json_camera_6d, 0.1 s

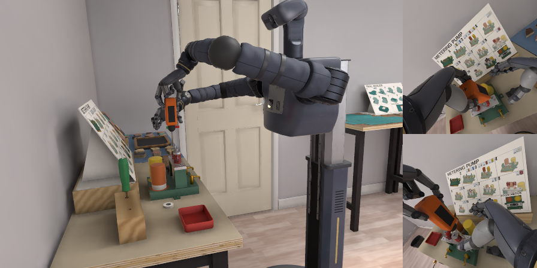R -138 -51 1201, 24 63 -74, -97 9 -23, 85, tips 15 -4 124, 21 96 125, 4 96 125, -13 98 121, -27 95 107. L -122 -118 1116, 5 98 20, 97 -10 23, 36, tips 15 -22 124, 23 -73 125, 6 -73 125, -10 -43 56, -22 -42 50. Base. Camera 426, -5 -98 -20
{"right": {"position": [-0.138, -0.051, 1.201], "rotation": [0.079, -0.769, -0.635, -0.968, 0.093, -0.234], "gripper": 0.085, "thumb": [0.015, -0.004, 0.124], "index": [0.021, 0.096, 0.125], "middle": [0.004, 0.096, 0.125], "ring": [-0.013, 0.098, 0.121], "little": [-0.027, 0.095, 0.107]}, "left": {"position": [-0.122, -0.118, 1.116], "rotation": [-0.249, -0.181, 0.952, 0.967, -0.099, 0.234], "gripper": 0.036, "thumb": [0.015, -0.022, 0.124], "index": [0.023, -0.073, 0.125], "middle": [0.006, -0.073, 0.125], "ring": [-0.010, -0.043, 0.056], "little": [-0.022, -0.042, 0.050]}, "base": [0.000, 0.000, 0.000]}

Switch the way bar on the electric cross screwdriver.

{"right": {"position": [-0.137, -0.062, 1.197], "rotation": [0.060, -0.808, -0.585, -0.968, 0.097, -0.233], "gripper": 0.085, "thumb": [0.015, -0.003, 0.124], "index": [0.021, 0.096, 0.125], "middle": [0.004, 0.096, 0.125], "ring": [-0.013, 0.097, 0.122], "little": [-0.027, 0.098, 0.105]}, "left": {"position": [-0.122, -0.115, 1.116], "rotation": [-0.249, -0.183, 0.951, 0.967, -0.099, 0.234], "gripper": 0.021, "thumb": [0.018, -0.051, 0.115], "index": [0.022, -0.056, 0.121], "middle": [0.005, -0.059, 0.121], "ring": [-0.010, -0.043, 0.056], "little": [-0.022, -0.042, 0.050]}, "base": [0.000, 0.000, 0.000]}
